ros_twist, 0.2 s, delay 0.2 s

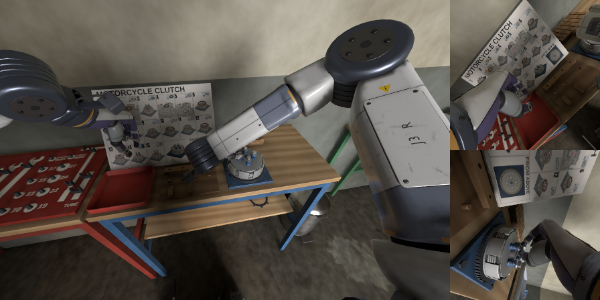R 535 -136 934, 16 -75 -64, 99 14 8, 1, tips 14 34 123, 16 57 125, 6 44 74, -10 40 65, -21 39 59. L 497 176 1033, 0 0 -100, -97 26 0, 11, tips 15 -28 124, 15 -66 126, 7 -43 74, -10 -40 66, -22 -39 59. Base. Camera 133 -15 1305, 75 -13 -65, -18 -98 0

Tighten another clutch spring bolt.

right_twist: {linear: {x: 0.000, y: 0.001, z: 0.003}, angular: {x: 0.01, y: 0.02, z: -0.68}}
right_gripper: {position: 0.000}
right_thumb: {thumb_x: 0.005, thumb_y: 0.036, thumb_z: -0.024}
right_index: {index_x: 0.008, index_y: -0.037, index_z: -0.025}
right_middle: {middle_x: 0.000, middle_y: 0.001, middle_z: -0.011}
right_ring: {ring_x: -0.002, ring_y: 0.000, ring_z: -0.008}
right_little: {little_x: 0.000, little_y: 0.005, little_z: -0.006}
left_twist: {linear: {x: 0.000, y: 0.000, z: 0.000}, angular: {x: 0.00, y: 0.00, z: 0.00}}
left_gripper: {position: 0.012}
left_thumb: {thumb_x: 0.000, thumb_y: 0.000, thumb_z: 0.000}
left_index: {index_x: 0.000, index_y: 0.000, index_z: 0.000}
left_middle: {middle_x: 0.000, middle_y: 0.000, middle_z: 0.000}
left_ring: {ring_x: 0.000, ring_y: 0.000, ring_z: 0.000}
left_little: {little_x: 0.000, little_y: 0.000, little_z: 0.000}
cmd_vel: {linear: {x: 0.000, y: 0.000}, angular: {z: 0.00}}
